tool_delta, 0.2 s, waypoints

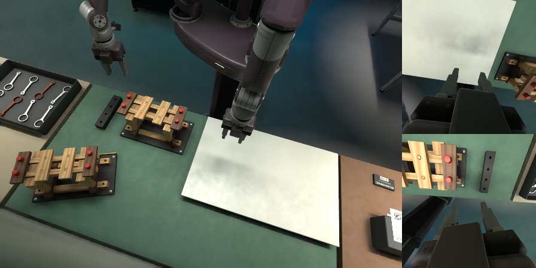R -295 618 600, 0 100 -1, -100 0 3, 54. L 145 640 338, 0 100 0, -96 0 29, 48. Base. Camera 819, 5 88 47, 100 -5 0

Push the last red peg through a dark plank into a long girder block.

R467522490500499500526 L500500500500500500500 B500500500
